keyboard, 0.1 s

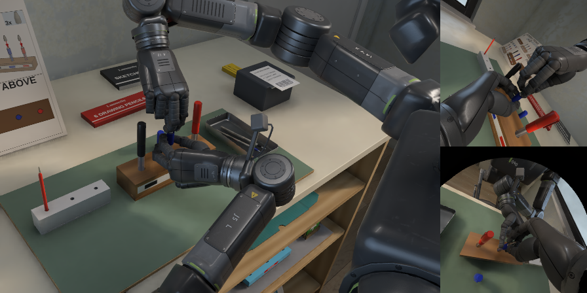R -41 445 653, 0 100 0, 47 0 -88, 0, tips 16 40 123, 25 56 126, 5 54 125, -10 42 56, -22 41 51. L -39 484 648, -47 21 86, 87 -1 49, 9, tips 14 -35 124, 24 -57 125, 6 -59 125, -10 -43 56, -22 -42 51. Base. Camera 1376, 7 60 80, 99 -12 0

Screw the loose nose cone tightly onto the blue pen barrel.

R> d1 s1 x1 L> x9
